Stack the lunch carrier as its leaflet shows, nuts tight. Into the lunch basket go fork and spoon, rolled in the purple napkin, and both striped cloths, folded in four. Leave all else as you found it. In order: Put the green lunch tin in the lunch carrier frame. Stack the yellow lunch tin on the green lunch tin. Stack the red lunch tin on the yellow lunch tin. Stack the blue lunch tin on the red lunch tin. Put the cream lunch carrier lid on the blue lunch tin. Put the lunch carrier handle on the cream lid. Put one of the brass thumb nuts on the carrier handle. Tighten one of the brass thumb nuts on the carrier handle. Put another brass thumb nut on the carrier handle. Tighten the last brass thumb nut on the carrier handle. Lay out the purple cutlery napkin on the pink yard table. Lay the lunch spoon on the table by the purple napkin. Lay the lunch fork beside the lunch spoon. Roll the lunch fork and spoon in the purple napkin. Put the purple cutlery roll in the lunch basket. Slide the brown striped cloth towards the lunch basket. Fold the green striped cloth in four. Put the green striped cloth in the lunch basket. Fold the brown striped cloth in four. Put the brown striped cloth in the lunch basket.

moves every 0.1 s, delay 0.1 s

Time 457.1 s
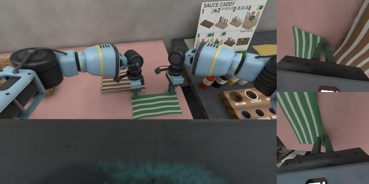C560 R546634328504595470487531594014e599557297 L498633321504595469486531594015e428559305 E500560

R498494509 L498494510
R499496506
L500499502
hold
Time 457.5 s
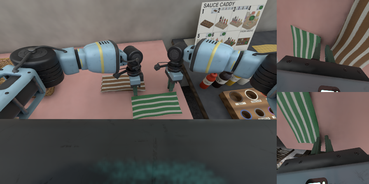C560 R546632332504595470487531594014e597557298 L497632325504595469486531594015e429558306 E500560

hold
R500495500502502500504 L499494501502500500500
R499488500504505499511 L497487502504501500504
R499482501505508499500e510486498 L495480504505502500500
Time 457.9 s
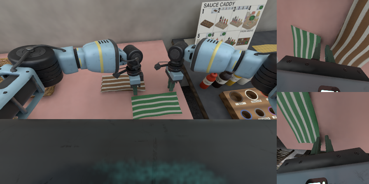C560 R546631332504596471489529595023e598556297 L497630325504596471487529595015e429557306 E500560

R499481500506509499504 L494476504506502500507
R497483498506511499500 L491473504508502501500
R494487496505513499503 L488472503508502501500
R493492494504514499500 L483474501505503500500e481478499
